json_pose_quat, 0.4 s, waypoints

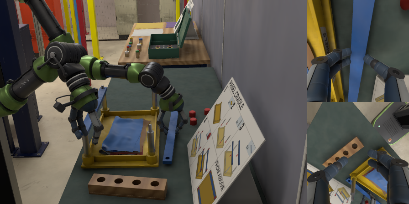R 414 -287 189, 0 0 -100, -77 64 0, 41, tips 0 -30 145, 12 29 147, -12 29 146. L 646 37 30, 0 1 -100, 100 -6 0, 24, tips 0 20 144, 12 -21 146, -12 -21 146. Base. Camera 671 -1145 668, -7 91 -40, 100 6 -4
{"right": {"position": [0.414, -0.287, 0.189], "rotation": [0.002, 0.427, -0.904, 0.000], "gripper": 0.041, "thumb": [0.000, -0.030, 0.145], "index": [0.012, 0.029, 0.147], "middle": [-0.012, 0.029, 0.146]}, "left": {"position": [0.646, 0.037, 0.030], "rotation": [0.004, -0.728, -0.686, -0.001], "gripper": 0.024, "thumb": [0.000, 0.020, 0.144], "index": [0.012, -0.021, 0.146], "middle": [-0.012, -0.021, 0.146]}, "base": [0.000, 0.000, 0.000]}

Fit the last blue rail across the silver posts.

{"right": {"gripper": 0.042, "thumb": [0.000, -0.029, 0.146]}, "left": {"position": [0.631, 0.035, 0.186], "rotation": [0.002, -0.709, -0.705, -0.003], "gripper": 0.009, "thumb": [0.000, 0.001, 0.135], "index": [0.012, -0.004, 0.140], "middle": [-0.012, -0.006, 0.141]}}
